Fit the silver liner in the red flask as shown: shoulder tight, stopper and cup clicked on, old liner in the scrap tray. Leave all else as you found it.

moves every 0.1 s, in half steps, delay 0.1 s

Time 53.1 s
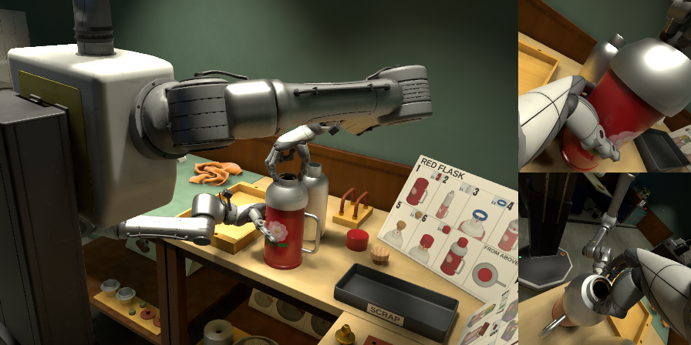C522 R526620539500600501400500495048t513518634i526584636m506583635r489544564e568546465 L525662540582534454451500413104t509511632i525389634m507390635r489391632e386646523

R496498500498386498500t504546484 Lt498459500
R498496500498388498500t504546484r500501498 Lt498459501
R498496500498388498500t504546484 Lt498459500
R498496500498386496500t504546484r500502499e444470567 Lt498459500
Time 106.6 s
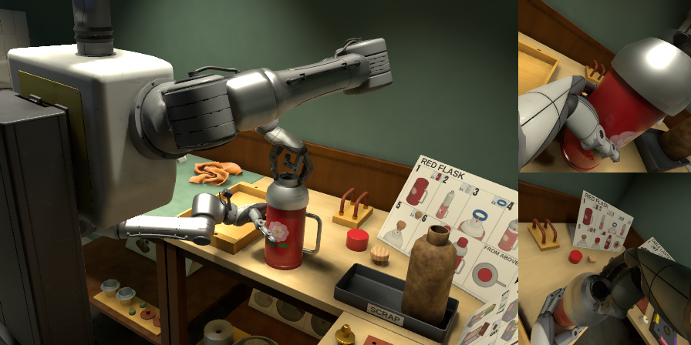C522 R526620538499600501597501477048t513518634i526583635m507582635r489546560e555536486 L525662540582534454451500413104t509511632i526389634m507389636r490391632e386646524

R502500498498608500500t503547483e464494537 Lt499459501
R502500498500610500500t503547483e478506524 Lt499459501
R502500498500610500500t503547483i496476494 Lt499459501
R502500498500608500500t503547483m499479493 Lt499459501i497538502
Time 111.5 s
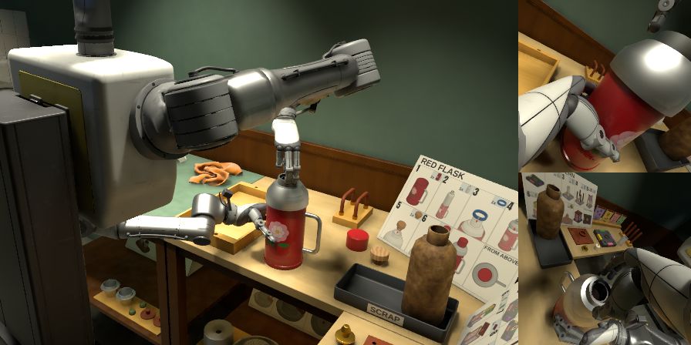C522 R526618539499600501514501401066t512509634i526592635m507592635r489543571e550537493 L525662540582534454451500413104t509511632i525389634m507389636r489391632e386646523

R500500500500392498500 Lt498459501
R498502498500392498500 Lt498459501
R498502498500392498500 Lt498459501
R498500498500392498500 Lt498459501
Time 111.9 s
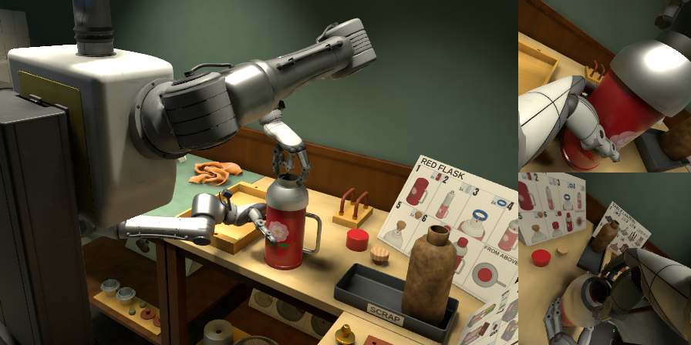C522 R526619539499600500579501439066t512509634i526592635m507592635r489543571e547528493 L525662540582534454451500413104t509511632i525389634m507389636r489391632e386646523

R498500498500392498500 Lt498459501
R498502498502392498500 Lt498459501
R498502498502392500500 Lt498459501
R498500498502392500500 Lt498459501
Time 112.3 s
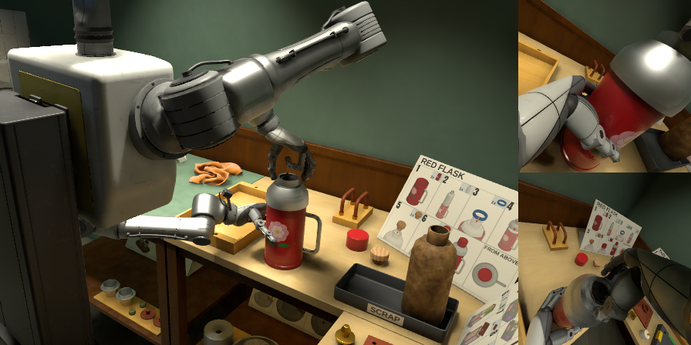C522 R526620539500600500599500511066t512509634i526592635m507592635r489543571e550520487 L525662540582534454451500413104t509511632i525389634m507389636r489391632e386646523

R498500498500392500500 Lt498459501
R498502498500402500500 Lt498459501
R498502498502416502500 Lt498459501
R500500498502444502500 Lt498459501
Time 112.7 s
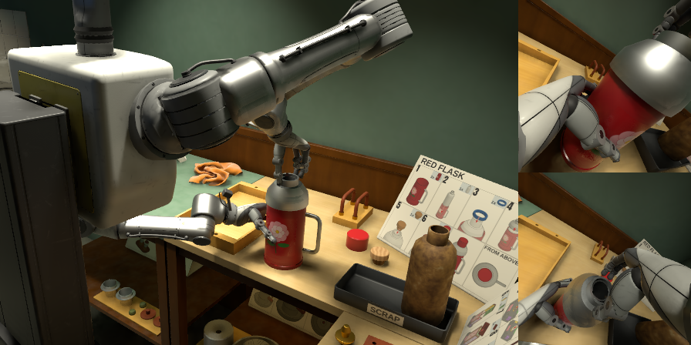C522 R526620539501600499565500576066t512509634i526592635m507592635r489543571e558515474 L525662540582534454451500413104t509511632i525389634m507389636r489391632e386646523

R498498498502474502500 Lt498459501
Lt498459501
Lt498459501
Lt498459501
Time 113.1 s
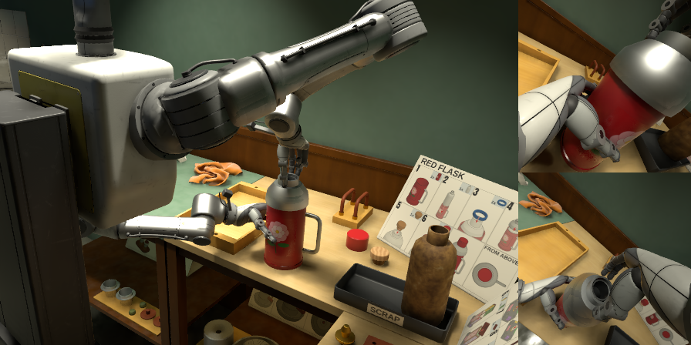C522 R526620539500600500544500590066t512509634i526592635m507592635r489543571e561514467 L525662540582534454451500413104t509511632i525389634m507389636r489391632e386646523

Rt501504500i500496500m500496500 Lt498459501
Rt501507500i500493500m500493500 Lt498459501
Rt502510500i500490500m500490500 Lt498459501
Rt502511500i500489500m500489500 Lt498459501
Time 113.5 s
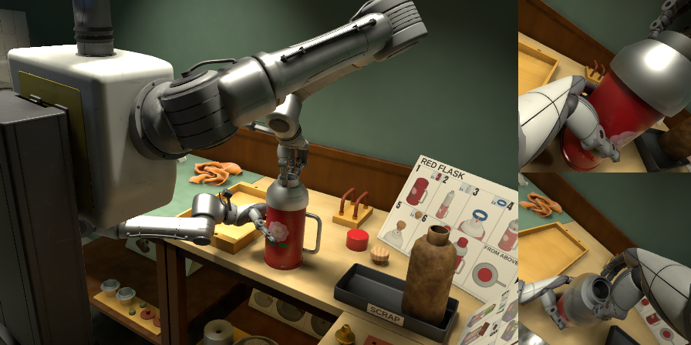C522 R526620539500600500544500590057t513514634i526587635m507587635r489543571e561514467 L525662540582534454451500413104t509511632i525389634m507389636r489391632e386646523

Rt500499500i500489500m500489500 Lt498459501
Rt500509499i499496499m500497499 Lt498459501
Rt502528494i498489497m499490496r500501498 Lt498459501
Rt505546486i497482495m499483493r500500497 Lt498459501
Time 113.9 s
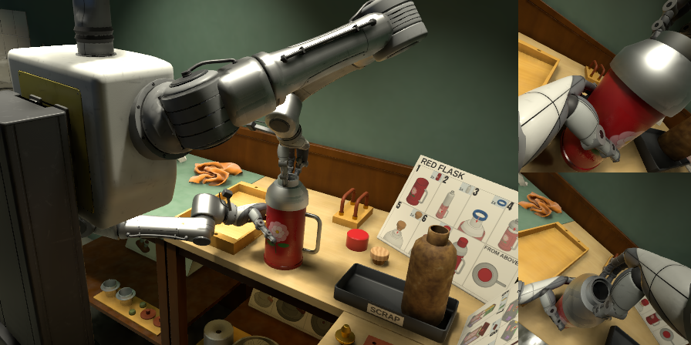C522 R526620539500600500544500590051t513514634i526582636m507582636r489543571e561514467 L525662540582534454451500413104t509511632i525389634m507389636r489391632e386646523

R498498498500518500500t505547485i498478495m499480493r500500497 Lt498459501
R498498498500544500500t505547484i498475494m500477492r500500497 Lt498459501
R498498500500574500500t505546484r500500497e475514556 Lt498459501
R498498502500594500500t505546484r500500497 Lt498459501
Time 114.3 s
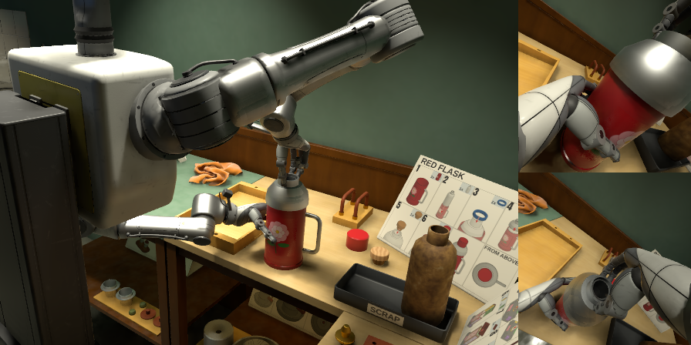C522 R526621539499600500561500579048t513518634i527583635m507582635r489543567e560516470 L525662540582534454451500413104t509511632i525389634m507389636r489391632e386646524

R498500502500606498500t505546484r500501497 Lt498459501
R498500500498610498500t505547484m498478493r500501497 Lt498459501
R498500500498610498500t505547484r500501497 Lt498459501
R498500500498610498500t505547483r500501497e465540557 Lt498459501
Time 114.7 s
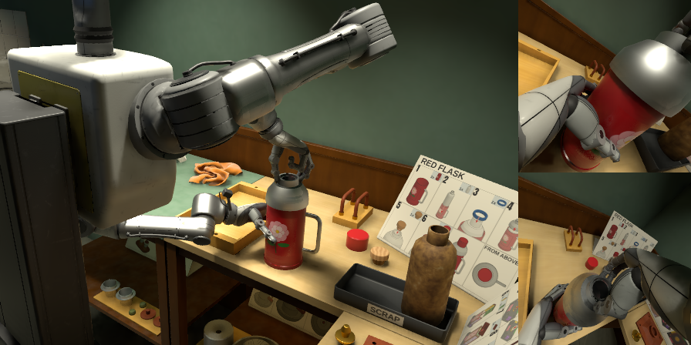C522 R526621539499600500599501517048t513517634i527582635m507582635r489544563e553521484 L525662540582534454451500413104t509511632i525389634m507389636r489391632e386646524

R498500500500612500500t505547483 Lt498459501
R500500500500612500500t505547483r500501499 Lt498459501
R502500500500610500500t505547483r500502499 Lt498459501i498537503m499521500
R500500500498610500500t505547483e488532519 Lt498459501
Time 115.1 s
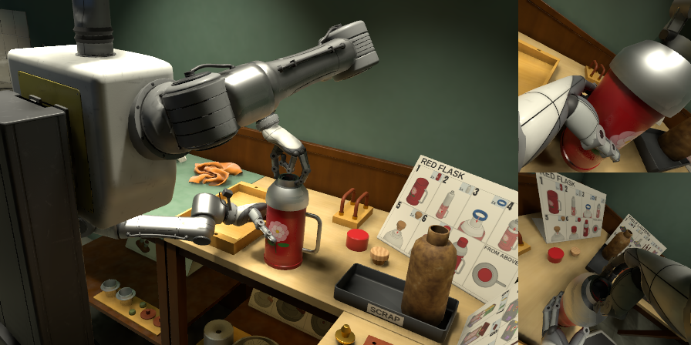C522 R526621539500600501581501442048t513517634i526582635m506582635r489546561e548530493 L525662540582534454451500413104t509511632i525389634m507389636r489391632e386646524

R500500498500610500500t505547483 Lt498459501
R500500500500610500500t505547484e508534497 Lt498459500
R502500498500610500500t505547484 Lt498459500
R504500498500610500500t505547484 Lt498459500
